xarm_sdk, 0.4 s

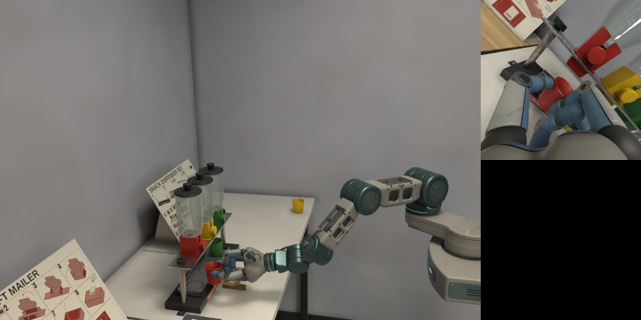R 828 190 95, 98 10 -19, 10 -100 0, 47, tips 0 -31 157, -11 0 122, 0 35 159, 24 0 96. Base. Camera 365 1473 851, 27 -92 -28, -96 -27 -4
arm.set_servo_cartesian([828.1, 190.1, 95.3, 178.5, -79.2, 7.1])
arm.set_gripper_position(249)
arm.move_thumb(0.0, -31.4, 156.7)
arm.move_index(-11.1, 0.0, 122.0)
arm.move_middle(0.0, 34.5, 159.5)
arm.move_ring(23.8, 0.0, 96.0)
base.move(0.0, 0.0, 0.0)

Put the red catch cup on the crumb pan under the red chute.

arm.set_servo_cartesian([864.6, 193.9, 95.5, 179.0, -78.8, 6.8])
arm.set_gripper_position(170)
arm.move_thumb(0.0, -28.1, 155.6)
arm.move_index(-14.4, 0.0, 116.9)
arm.move_middle(0.0, 29.0, 157.5)
arm.move_ring(23.9, 0.0, 99.1)
base.move(-0.1, 0.0, 0.0)
